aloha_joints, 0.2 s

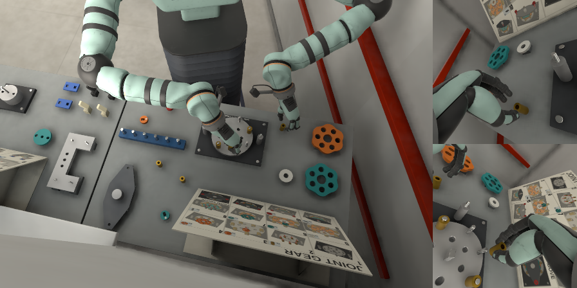R joints 77 32 -69 89 74 -69 58, 540 31 92, 0 0 -100, 79 62 0, 8, tips 12 28 104, 20 49 106, 5 48 105. L joints 75 62 -86 120 72 -101 145, 472 219 51, 0 0 -100, -87 -49 0, 24, tips 12 -21 104, 20 -58 106, 5 -58 106. Torso joints 270. Base. Camera 851 -31 924, -36 2 -93, 13 99 -3
[1.312, 1.077, -1.507, 2.090, 1.255, -1.762, 2.524, 0.30, 0.012, -0.021, 0.104, 0.020, -0.058, 0.106, 0.005, -0.058, 0.106, 1.340, 0.554, -1.196, 1.549, 1.284, -1.208, 1.013, 0.10, 0.012, 0.028, 0.104, 0.020, 0.049, 0.106, 0.005, 0.048, 0.105, 0.270, 0.000, 0.000, 0.000]

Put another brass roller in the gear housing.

[1.312, 1.066, -1.511, 2.080, 1.264, -1.774, 2.537, 0.30, 0.012, -0.021, 0.104, 0.020, -0.058, 0.106, 0.005, -0.058, 0.106, 1.338, 0.531, -1.200, 1.529, 1.286, -1.192, 0.975, 0.00, 0.012, 0.036, 0.102, 0.019, 0.045, 0.104, 0.005, 0.045, 0.103, 0.270, 0.000, 0.000, 0.000]
